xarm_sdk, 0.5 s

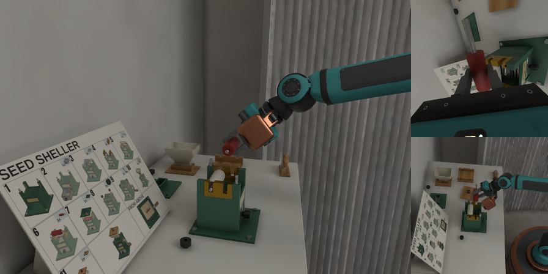R 552 -277 206, 70 -22 -68, -65 20 -74, 34. Camera 659 550 446, -4 -97 -25, -100 4 1
arm.set_servo_cartesian([552.2, -276.9, 205.9, -132.6, -0.3, -107.1])
arm.set_gripper_position(264)

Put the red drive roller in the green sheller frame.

arm.set_servo_cartesian([562.8, -210.9, 164.7, -129.0, 0.0, -106.6])
arm.set_gripper_position(0)
